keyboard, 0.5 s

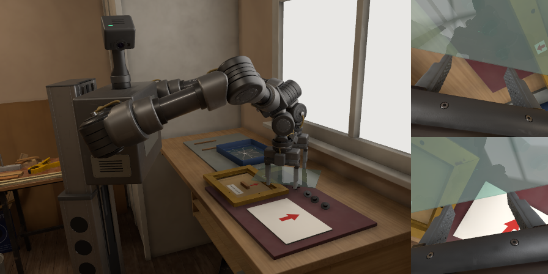R 234 478 1035, -1 100 -1, 90 0 -43, 80. L 310 477 1197, 0 100 2, -90 0 43, 80. Base. Camera 556, -2 28 96, 100 5 0

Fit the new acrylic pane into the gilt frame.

R> a1 r1 L> a1 r1 B -1 0 0.0
